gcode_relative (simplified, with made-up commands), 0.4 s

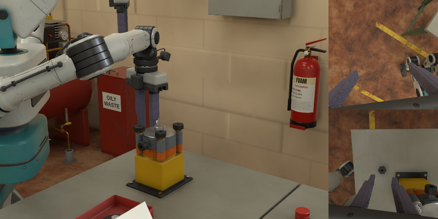R 444 -3 115, 0 0 -100, 66 -75 0, 42. L 351 445 296, 0 0 -100, 0 -100 0, 128. Camera 484 -1299 572, 1 95 -30, 100 -1 -2

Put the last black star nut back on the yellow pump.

T1 G91 G1 X-1.0 Y2.8 Z-65.3 A-0.1 B-0.3 C37.1 S42.4
